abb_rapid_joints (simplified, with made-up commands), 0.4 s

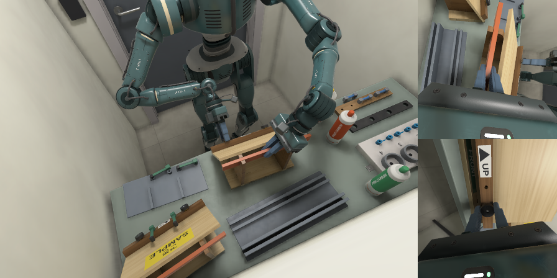R joints 30 46 -80 128 -18 -82 -13, 407 -156 71, 82 -5 -58, 58 16 80, 27. L joints 76 3 -70 48 -85 72 -54, 579 -84 194, -4 -58 -81, -100 6 1, 9. Torso joints 483. Base. Camera 839 -321 842, -51 12 -86, 38 92 -10
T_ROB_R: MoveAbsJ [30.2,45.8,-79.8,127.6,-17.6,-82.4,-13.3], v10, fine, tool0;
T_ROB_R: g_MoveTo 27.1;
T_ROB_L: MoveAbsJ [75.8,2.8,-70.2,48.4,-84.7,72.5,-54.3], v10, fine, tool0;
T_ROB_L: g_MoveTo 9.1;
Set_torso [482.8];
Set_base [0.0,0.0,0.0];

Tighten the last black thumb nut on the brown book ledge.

T_ROB_R: MoveAbsJ [17.6,43.4,-66.0,127.6,-20.8,-78.8,27.6], v150, fine, tool0;
T_ROB_R: g_MoveTo 0.0;
T_ROB_L: MoveAbsJ [75.7,2.7,-70.2,48.3,-84.7,72.4,-54.3], v10, fine, tool0;
T_ROB_L: g_MoveTo 0.0;
Set_base [-0.1,0.0,0.0];
